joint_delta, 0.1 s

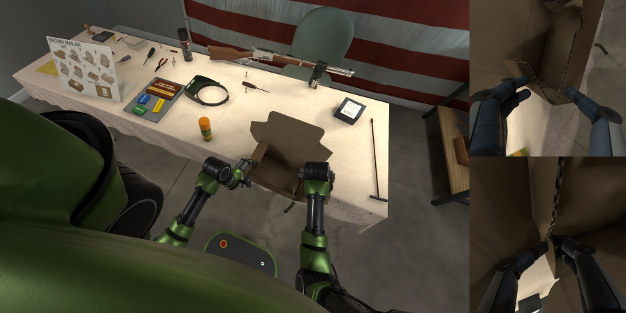R joints -15 0 106 -26 -93 -68, 533 -119 786, 40 30 -87, -1 94 33, 0, tips 0 -6 143, 12 6 147, -12 8 145. L joints -7 -22 128 17 -93 1, 436 115 830, 76 -31 -57, -63 -11 -77, 55, tips 0 36 145, 12 -37 147, -12 -34 146. Torso joints 574. Base. Head 24 60. Camera 91 28 1563, 46 20 -87, 41 -91 0

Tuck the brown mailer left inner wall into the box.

R518497495531514490501t500518491i500475485m500478488 L483499493479518498501t500501500i500502500m500498500 B500500500 E499500
